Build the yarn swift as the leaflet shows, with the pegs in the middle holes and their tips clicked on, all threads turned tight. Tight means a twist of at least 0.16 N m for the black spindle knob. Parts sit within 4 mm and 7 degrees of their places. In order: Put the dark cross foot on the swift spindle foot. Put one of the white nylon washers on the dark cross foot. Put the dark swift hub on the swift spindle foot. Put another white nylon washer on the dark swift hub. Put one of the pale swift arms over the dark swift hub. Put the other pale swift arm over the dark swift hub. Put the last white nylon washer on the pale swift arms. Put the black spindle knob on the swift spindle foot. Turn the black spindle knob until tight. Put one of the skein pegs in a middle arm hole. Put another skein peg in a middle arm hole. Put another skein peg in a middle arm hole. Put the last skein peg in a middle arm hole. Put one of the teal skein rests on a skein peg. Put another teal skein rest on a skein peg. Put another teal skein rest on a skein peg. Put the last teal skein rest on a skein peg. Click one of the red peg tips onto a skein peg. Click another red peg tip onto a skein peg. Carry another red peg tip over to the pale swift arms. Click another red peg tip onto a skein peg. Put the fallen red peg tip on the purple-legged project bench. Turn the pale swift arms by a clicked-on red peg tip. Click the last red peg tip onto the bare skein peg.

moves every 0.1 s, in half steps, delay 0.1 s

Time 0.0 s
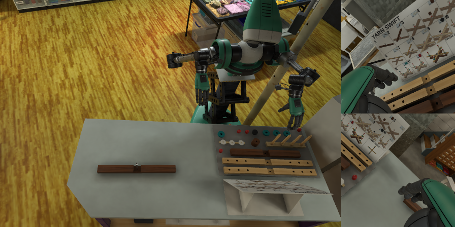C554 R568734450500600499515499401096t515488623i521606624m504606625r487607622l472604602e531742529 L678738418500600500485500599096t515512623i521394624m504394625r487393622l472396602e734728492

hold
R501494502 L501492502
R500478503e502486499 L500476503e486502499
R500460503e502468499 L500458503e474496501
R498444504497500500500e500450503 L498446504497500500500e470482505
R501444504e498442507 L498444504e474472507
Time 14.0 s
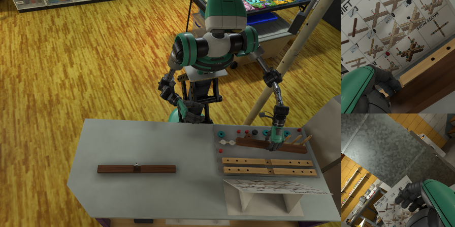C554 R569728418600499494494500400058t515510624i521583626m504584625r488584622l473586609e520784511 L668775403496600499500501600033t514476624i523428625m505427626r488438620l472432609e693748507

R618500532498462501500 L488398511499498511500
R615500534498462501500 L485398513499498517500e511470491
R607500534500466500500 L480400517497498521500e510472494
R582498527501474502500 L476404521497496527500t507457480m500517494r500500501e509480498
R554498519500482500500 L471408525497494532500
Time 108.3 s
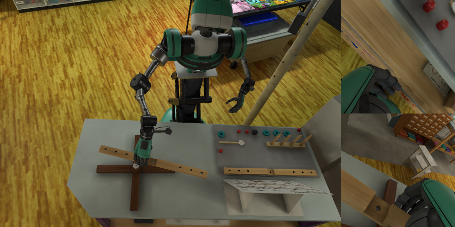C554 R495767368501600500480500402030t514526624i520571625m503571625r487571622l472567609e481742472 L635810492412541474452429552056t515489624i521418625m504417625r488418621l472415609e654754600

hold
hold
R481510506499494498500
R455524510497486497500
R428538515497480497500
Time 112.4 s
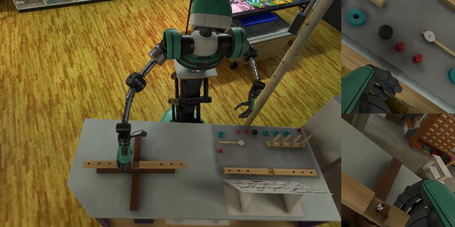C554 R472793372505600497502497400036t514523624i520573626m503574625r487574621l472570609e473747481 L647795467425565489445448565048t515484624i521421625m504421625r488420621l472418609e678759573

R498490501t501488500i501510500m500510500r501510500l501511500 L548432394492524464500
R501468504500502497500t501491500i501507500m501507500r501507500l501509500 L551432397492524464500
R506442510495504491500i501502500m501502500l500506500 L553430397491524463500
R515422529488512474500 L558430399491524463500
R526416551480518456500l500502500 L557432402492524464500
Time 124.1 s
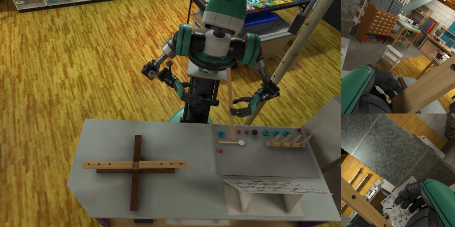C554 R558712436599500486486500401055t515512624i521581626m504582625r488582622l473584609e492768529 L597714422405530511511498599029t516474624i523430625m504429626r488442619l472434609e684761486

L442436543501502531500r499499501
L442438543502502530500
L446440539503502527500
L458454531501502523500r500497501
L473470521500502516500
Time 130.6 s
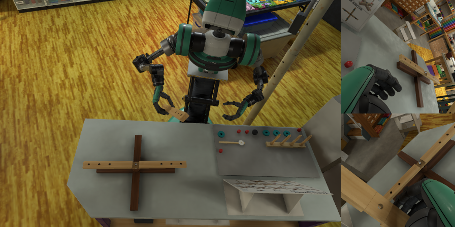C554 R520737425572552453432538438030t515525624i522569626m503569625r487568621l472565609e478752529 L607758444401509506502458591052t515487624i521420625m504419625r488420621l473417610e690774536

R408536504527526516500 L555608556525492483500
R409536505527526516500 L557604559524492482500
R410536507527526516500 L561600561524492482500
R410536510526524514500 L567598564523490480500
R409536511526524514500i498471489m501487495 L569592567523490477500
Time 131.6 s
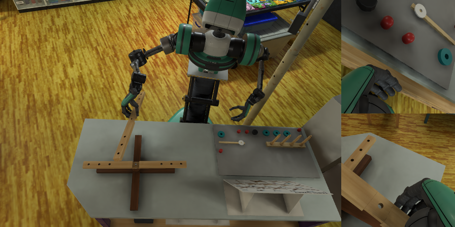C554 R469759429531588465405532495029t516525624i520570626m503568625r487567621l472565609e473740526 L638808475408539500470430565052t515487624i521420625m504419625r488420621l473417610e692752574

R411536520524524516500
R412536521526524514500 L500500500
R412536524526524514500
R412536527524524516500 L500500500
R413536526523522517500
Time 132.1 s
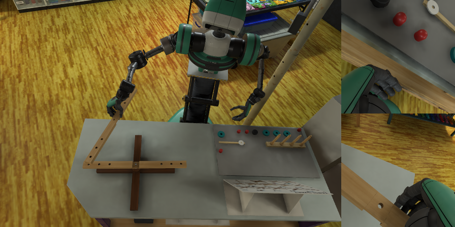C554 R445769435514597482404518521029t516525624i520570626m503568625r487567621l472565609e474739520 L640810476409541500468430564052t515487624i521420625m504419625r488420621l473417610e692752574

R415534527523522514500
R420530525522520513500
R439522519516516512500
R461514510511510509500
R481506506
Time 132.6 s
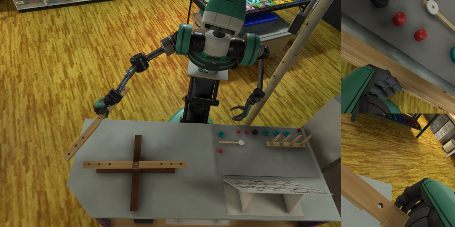C554 R425777441501600499408502539029t516525624i520570626m503568625r487567621l472565609e477737512 L640810476409541500468430564052t515487624i521420625m504419625r488420621l473417610e692752574

hold
Rt503545478
hold
hold
hold
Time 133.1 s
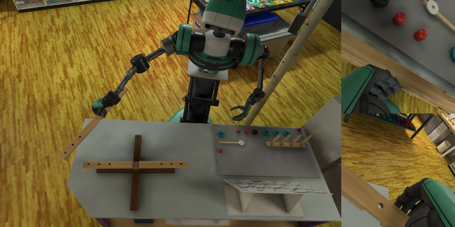C554 R423778442500600500408500540029t516525624i520570626m503568625r487567621l472565609e478738512 L640810476409541500468430564052t515487624i521420625m504419625r488420621l473417610e692752574

hold
R502496499
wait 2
R500498500
hold
B500500504
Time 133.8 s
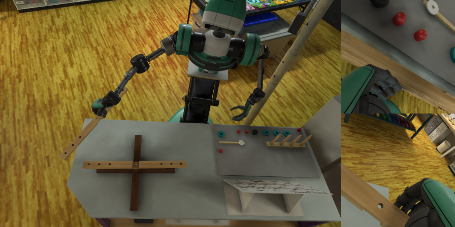C554 R424778442500600500408500540029t516525624i520570626m503568625r487567621l472565609e478737511 L640810476409541500468430564052t515487624i521420625m504419625r488420621l473417610e692752574

Rt502545478r501496499 B500500515
B500500531
B500501548
B501501561
B501501569
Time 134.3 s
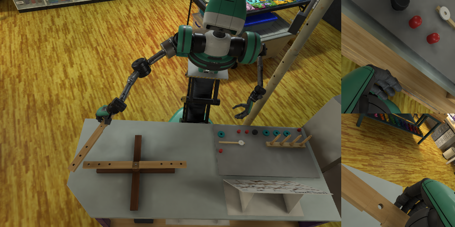C554 R435778425501600500405501531029t515525624i520570626m503568625r488567621l472565609e481737502 L646810481409541491462430560052t515487624i521420625m504419625r488420621l473417610e689752581

B501501573
B500501573
B500501569
B500500559
B501500546
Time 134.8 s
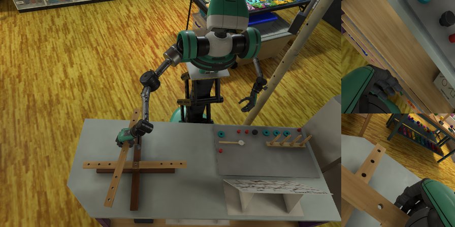C554 R473778386500600500400500504029t515525624i520569626m503568625r488567621l472565610e498737471 L662810497415541467448430548052t515487624i521420625m504419625r488420621l473417610e675752607

B501500530
B500500514
hold
hold
hold
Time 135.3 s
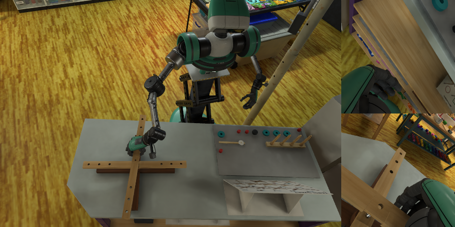C554 R481778380500600500400500499029t515525624i520569626m503568625r488567621l472565610e502737466 L664810501417541462445430545052t515487624i521420625m504419625r488420621l473417610e671752611

hold
hold
hold
Re507512499
Re516522497
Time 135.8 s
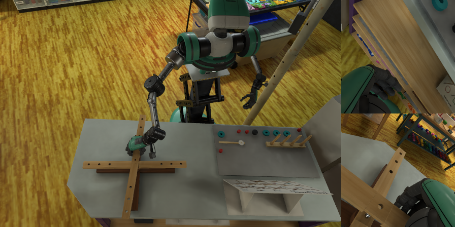C554 R481777380500600500400500499029t515525624i520569626m503568625r488567621l472565610e502738466 L664810501417541463445430545052t515487624i521420625m504419625r488420621l473417610e671752611

Re523528496
Re524528497
Re526526496
Re527526495
hold
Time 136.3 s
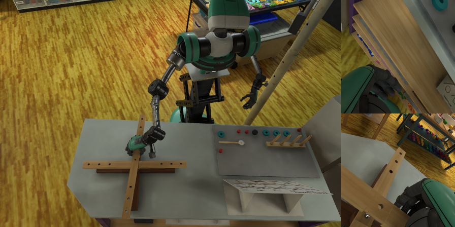C554 R481778380501600500400501499029t515525624i520569626m503568625r488567621l472565610e507744465 L664810501417541463445430545052t515487624i521420625m504419625r488420621l473417610e671752611

hold
hold
hold
R500508500496494501500
R498520501493490501500
R497532505491486502500
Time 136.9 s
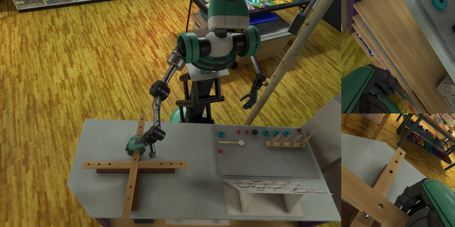C554 R481779380500600499400500496029t515525624i520569626m503568625r488568621l472565610e508748467 L664810501417541463445430545052t515487624i521420625m504419625r488420621l473417610e671752611

R495534507489484502500
R497532505
R498522501
R502510499
hold
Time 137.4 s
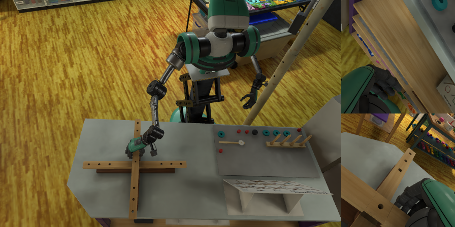C554 R480786380499600493401499488030t514525624i520569626m503569625r488568621l472565610e505752472 L664810501417541463445430545052t515487624i521420625m504419625r488420621l473417610e671752611

hold
hold
hold
hold
R500500500
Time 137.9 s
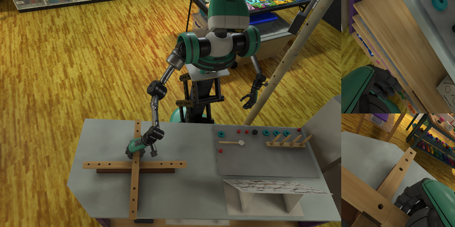C554 R480787380499600493401499488030t514525624i520569626m503569625r488568621l472565610e505752472 L664810501417541463445430545052t515487624i521420625m504419625r488420621l473417610e671752611

R500500500498500501500
R500504500
R500506500
R500510500
R500510500
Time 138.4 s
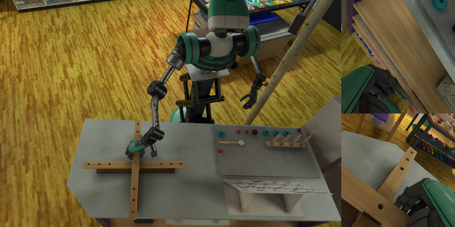C554 R480788380499600493401498488030t514525624i520569626m503569625r488568621l472565610e505753472 L664810501417541463445430545052t515487624i521420625m504419625r488420621l473417610e671752611

R501510502t505545478i500470488m502488496
R501508502
R500508500
R502510499
R503512500
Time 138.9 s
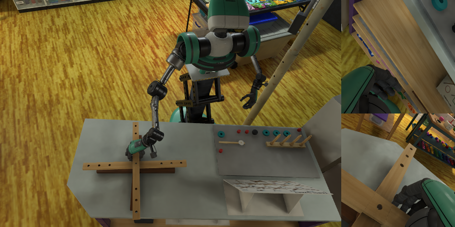C554 R480791380499600493401498489030t515525624i525569626m505569625r488569622l472565610e506753472 L664810501417541463445430545052t515487624i521420625m504419625r488420621l473417610e671752611

R503512500
R502500499
hold
hold
hold
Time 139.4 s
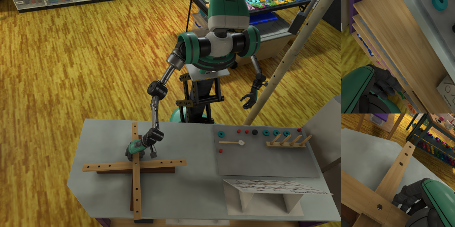C554 R480791380499600492401498489030t515525624i526569626m505569625r488570622l472565610e506753472 L664810501417541463445430545052t515487624i521420625m504419625r488420621l473417610e671752611

Rt506545478
hold
hold
R505500496505498506500
R506500495511496512500
R506500495509496511500t507545478i494470487
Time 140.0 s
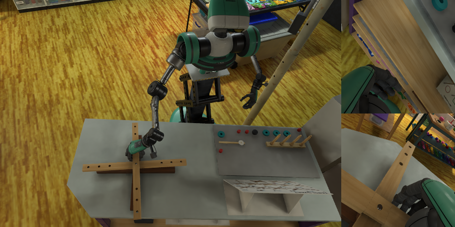C554 R480791380496600495401496488030t515525624i526569626m505569625r488569622l472565610e507753471 L664810501417541463445430545052t515487624i521420625m504419625r488420621l473417610e671752611

R506502498
R506504500500500500500
R507504502500504500500t506546478i489470487l500497499
R507504502500508500500
R504504502500508500500
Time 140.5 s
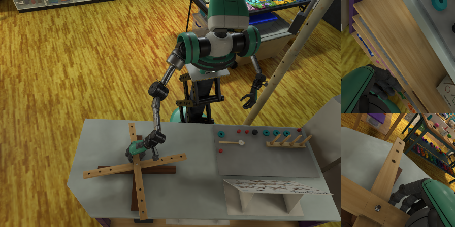C554 R480792380493600498401493489030t516524624i529567625m505569625r488570622l473564609e508753470 L664810501417541463445430545052t515487624i521420625m504419625r488420621l473417610e671752611

R498502501498506501500
R496500498
R496502498500498500500
R495502497500494500500
R496504498
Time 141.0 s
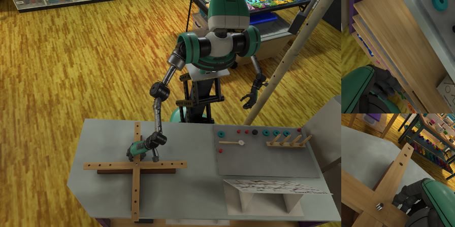C554 R480793380493600498401492491030t516524624i525568626m504568625r488568622l472562609e509753469 L664810501417541462445430545052t515487624i521420625m504419625r488420621l473417610e671752611

R498506501500498500500
hold
R498504501
hold
hold
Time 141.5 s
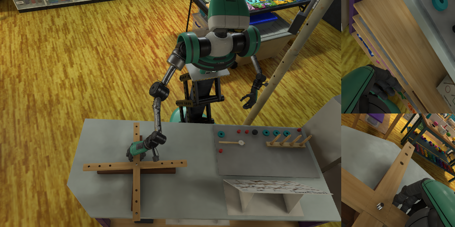C554 R480793380493600497401493490030t516524624i525568626m504569625r488568622l472562609e508753470 L664810501417541463445430545052t515487624i521420625m504419625r488420621l473417610e671752611

R498502501t504530490i495479493m500493498r501496499l500501500
Rt501505499i499497499m500499500r500499500l500501500
Rt500499500i501501500m500501500r500501500
Rt500499500i502502500m500502500r500502500l500501500
Rt500499500i501502500m500502500r500503500l500502500
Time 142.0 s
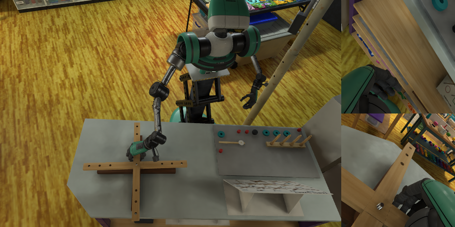C554 R480793380493600498401493490034t517521624i525570626m504570626r488569622l472563609e508753470 L664810501417541463445430545052t515487624i521420625m504419625r488420621l473417610e671752611

Rt500499500i500502500m500503500r500503500l500503500
R502496499t500494500i499506500m500507500r500507500l500511500
R502490499t499491500i497508500m500509500r500509500l500513500
R500466500t499494500m500506500r500506500l501512500
R500446500t499498500i497503500l501507500
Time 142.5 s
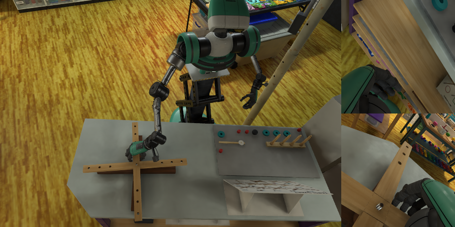C554 R480793380493600498401492490045t516516624i525576626m504577626r488576622l472573609e508753470 L664810501417541463445430545052t515487624i521420625m504419625r488420621l473417610e671752611

R500442500l500505500
R500454500
R500474500i499500500
hold
hold
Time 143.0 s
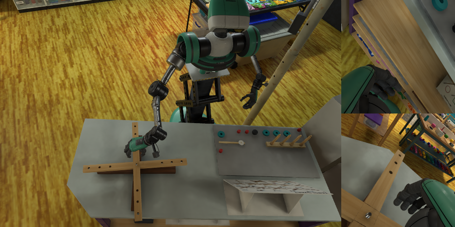C554 R480782380493600498401492490050t515514624i521579626m504579626r488579622l472581609e507750469 L664810501417541463445430545052t515487624i521420625m504419625r488420621l473417610e671752611

hold
Rt500501500
hold
R498500501
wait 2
R500500500
hold
R500498500 L500498500
R500488500e507494499 L500490500e494496500
R500472500e516482500 L500474500e490486501
R500456500e520468498 L500456500e489472502
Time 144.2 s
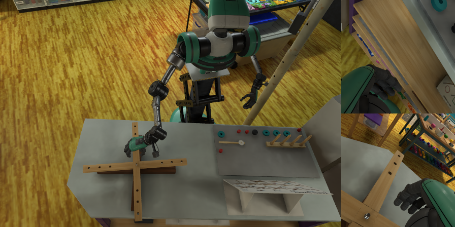C554 R480779380493600498401492490049t515515624i521579626m504579626r488579622l472581609e508749469 L664807501417541462445430545052t515487624i521420625m504419625r488420621l473417610e670751611

R500446500e521462497 L500446500e491466502
R501448502e520462498 L500450500e491466502
R503456500e517462498 L500456500e493466501
R502464499e516460500 L500462500e494466500
R499462498e516460500 L500462500e494464500
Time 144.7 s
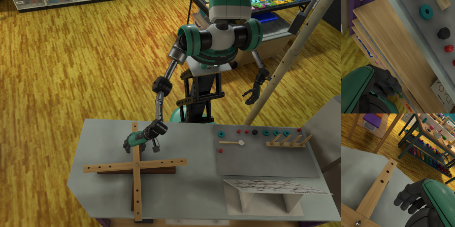C554 R480767380493600498401493490049t515515624i521579626m504579626r488579622l472581609e513739468 L664795501417541462445430545052t515487624i521420625m504419625r488420621l473417610e668742611

R500460500e516460500 L500460500e494464500
R500466500e517462501 L501464502e493466498
R500482500e518474500 L501480502e492476497
R500496500e514490501
hold
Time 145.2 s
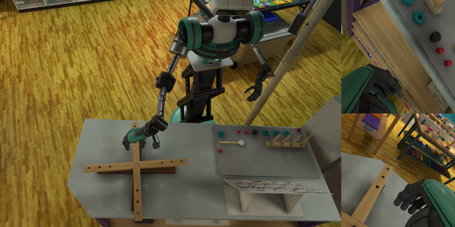C554 R480760380493600498401493490049t515515624i521579626m504579626r488579622l472581609e517731468 L664788501417541463445430545052t515487624i521420625m504419625r488420621l473417610e667735611

hold
hold
hold
Rt499499500i500502500
Rt499493501i501509501m500505500r500493498l500498501
Rt499483501i502517501m501514501r501473485l503481497
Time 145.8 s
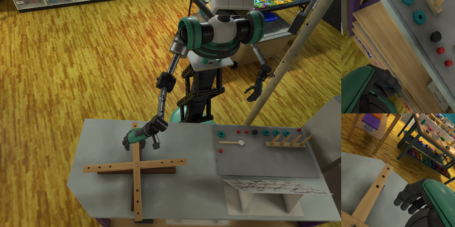C554 R480760380493600498401492490053t515513625i521582626m504580626r488578621l472581609e517731468 L664788501417541463445430545052t515487624i521420625m504419625r488420621l473417610e667736611

Rt500477499i502523499m502522500r502463465l506463482
Rt501480497i502516498m502522499r502470452l506461460
Ri501510498r501487461l503478458
Rr501498479l501493470
Rt500498500l500500490
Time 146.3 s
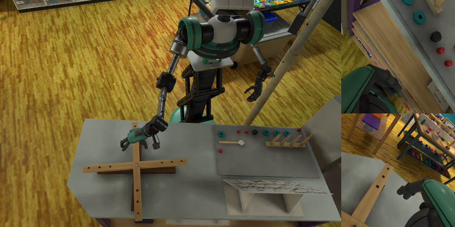C554 R480760380493600498401492490096t515488623i524605625m506606625r490540569l478539565e517731468 L664788501417541463445430545052t515487624i521420625m504419625r488420621l473417610e667736611

Rr500500498l501500498
Rr500500498l501500498
hold
Ri500499500m500499500l500500497
R520502498500494500500t500506501i500494500m500493500
R551508498500484500500t500511501i500489500m500488500
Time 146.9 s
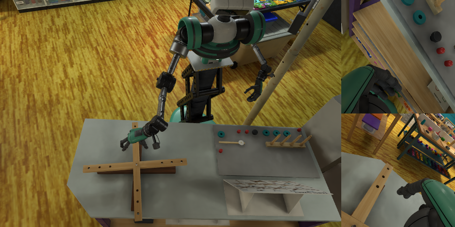C554 R480760380493600498401492490096t515488623i524603625m506606625r490540566l479539561e517731468 L664788501417541463445430545052t515487624i521420625m504419625r488420621l473417610e667736611

R587516496502472499500t500511501m500487500
R612520494502464499500t500513500i500491499m500487500
R626522495502460499500t500513500i500488500m500488500
R631524497502458499500t500513500i500488500m500488500
R630524500502456499500t500506500i500497500m500497500
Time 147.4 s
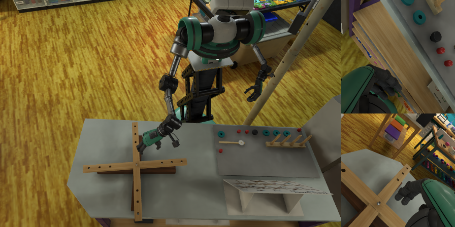C554 R502764379494600497406493466068t515505624i523588625m506588625r490540566l479539560e522740473 L664788501417541463445430545052t515487624i521420625m504419625r488420621l473417610e667736611

R629524504502456499500t501522497i499490499m500490498r500501498l500501498
R629524507503456497500t500503500i500498500m500497500r500501500l500501500e523524520
R628524510503458497500t500510499i500493499m500493499l500500499e521522518
R628524512503456497500t499493501i501502500m500501501r500500501l500500501e524520519
R626526517500456497500e527520519
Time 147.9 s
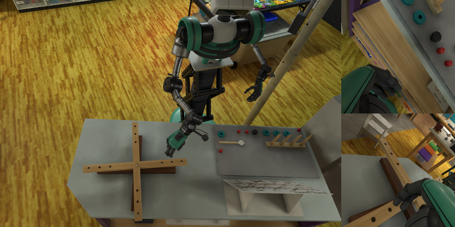C554 R538771381496600496428494430041t515520624i523576625m506577624r490541566l478539559e530748479 L664788501417541463445430545052t515487624i521420625m504419625r488420621l473417610e667736611

R626524519500456497500i500503501e526518517
R627526524502456499500e526516514
R626524528502456499500
R626524531503456497500
R623524533503456497500
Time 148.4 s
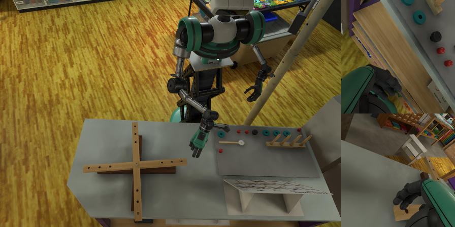C554 R571778388498600496461496408049t515515624i523579626m506578625r490541566l478539559e537752483 L664788501417541463445430545052t515487624i521420625m504419625r488420621l473417610e667736611

R622524536502456499500
R622524539502456499500e521502503
R622524542502456499500e511494491
R619524544502456499500e508490485
R617526549502456499500e512490484
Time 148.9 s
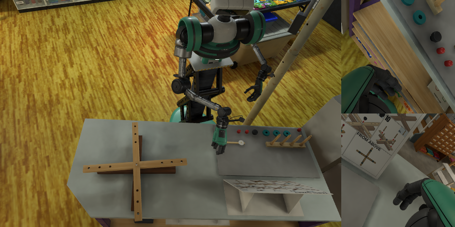C554 R602784398499600497499497400049t515515624i523579626m506578625r490541566l478539560e543752483 L664788501417541463445430545052t515487624i521420625m504419625r488420621l473417610e667735611

R616524553503456497500e514484477
R614524554504456499500e521484479
R610522555503458500500e533490489
R606522556502458499500e544496499
R589518550502466499500e540498503
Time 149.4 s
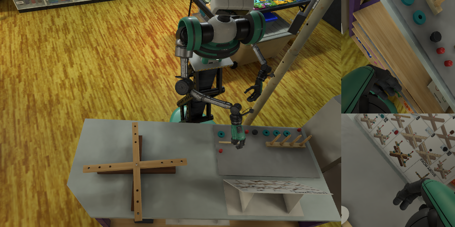C554 R631790413499600499537500407049t515515624i523579626m506578625r490541566l478539560e550749480 L664788501417541463445430545052t515487624i521420625m504419625r488420621l473417610e667736611

R563512535502476499500
R534506521502486499500
R512502505
hold
hold
